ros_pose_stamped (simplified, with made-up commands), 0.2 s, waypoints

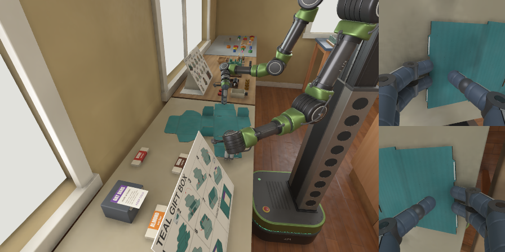R 464 -270 873, 1 36 -93, 0 -93 -36, 19, tips 0 -17 145, 12 19 147, -12 19 147. L 466 258 873, 0 -36 -93, -1 -93 36, 18, tips 0 16 145, 12 -19 147, -12 -19 147. Base. Camera 558 1026 1554, 10 -82 -57, -99 -10 -3
right_pose: {position: {x: 0.4640, y: -0.2698, z: 0.8730}, orientation: {x: -0.983, y: 0.002, z: -0.004, w: 0.186}}
right_gripper: {position: 0.0186}
right_thumb: {thumb_x: 0.0000, thumb_y: -0.0166, thumb_z: 0.1451}
right_index: {index_x: 0.0115, index_y: 0.0191, index_z: 0.1473}
right_middle: {middle_x: -0.0115, middle_y: 0.0191, middle_z: 0.1471}
left_pose: {position: {x: 0.4662, y: 0.2579, z: 0.8731}, orientation: {x: 0.983, y: -0.003, z: 0.002, w: 0.184}}
left_gripper: {position: 0.0183}
left_thumb: {thumb_x: 0.0000, thumb_y: 0.0162, thumb_z: 0.1453}
left_index: {index_x: 0.0115, index_y: -0.0193, index_z: 0.1475}
left_middle: {middle_x: -0.0115, middle_y: -0.0192, middle_z: 0.1474}
base: {forward: 0.0000, left: 0.0000, turn_left: 0.000}

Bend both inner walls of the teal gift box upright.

right_pose: {position: {x: 0.4637, y: -0.2647, z: 0.8827}, orientation: {x: -0.982, y: 0.001, z: -0.003, w: 0.191}}
right_gripper: {position: 0.0051}
right_thumb: {thumb_x: 0.0000, thumb_y: -0.0168, thumb_z: 0.1452}
right_index: {index_x: 0.0115, index_y: 0.0140, index_z: 0.1468}
right_middle: {middle_x: -0.0115, middle_y: 0.0148, middle_z: 0.1469}
left_pose: {position: {x: 0.4657, y: 0.2528, z: 0.8824}, orientation: {x: 0.982, y: -0.004, z: 0.000, w: 0.190}}
left_gripper: {position: 0.0049}
left_thumb: {thumb_x: 0.0000, thumb_y: 0.0166, thumb_z: 0.1453}
left_index: {index_x: 0.0115, index_y: -0.0148, index_z: 0.1471}
left_middle: {middle_x: -0.0115, middle_y: -0.0146, middle_z: 0.1472}
base: {forward: 0.0000, left: -0.0001, turn_left: 0.000}
